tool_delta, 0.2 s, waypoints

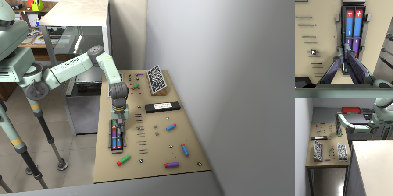R -97 720 640, 1 100 0, -99 1 -15, 1. Base. Camera 1554, 3 62 78, 100 -6 0

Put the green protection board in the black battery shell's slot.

R500500508500500500499 B500500500
